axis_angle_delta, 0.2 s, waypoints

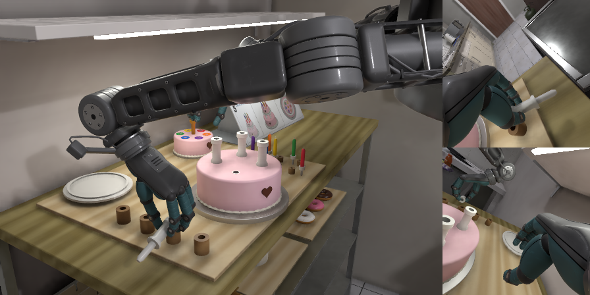R 535 -100 1017, 26 23 -94, 73 60 35, 50, tips 15 15 125, 21 79 126, 4 80 125, -12 80 122. L 584 261 924, -4 -12 -99, 88 -47 2, 15, tips 15 -33 124, 21 -61 126, 4 -64 125, -13 -56 122. Base. Camera 467 855 1288, 3 -94 -34, -100 -3 0

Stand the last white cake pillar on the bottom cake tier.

right position: 0.0 0.0 0.0; thumb: 0.0 0.0 0.0; index: 0.0 0.0 0.0; middle: 0.0 -0.1 0.0
left position: -1.9 -2.3 3.0; rotation: -0.88 0.09 0.46 13.1; gripper: 0.1; thumb: 0.2 -1.9 -0.6; index: 0.0 1.3 -0.5; middle: 0.0 0.7 -0.3; ring: 0.0 0.0 0.0
base: 0.0 0.0 0.0
